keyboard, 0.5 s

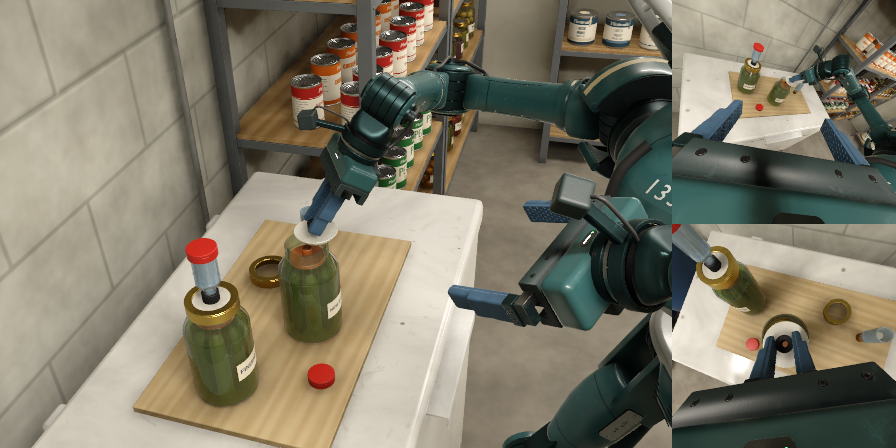R -59 583 856, -53 84 -11, -20 0 98, 23. L 134 396 517, -55 43 72, 68 -27 68, 110. Base. Camera 797, -3 57 82, 100 5 0

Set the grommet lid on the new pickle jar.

R> a12 f1 s7 x23
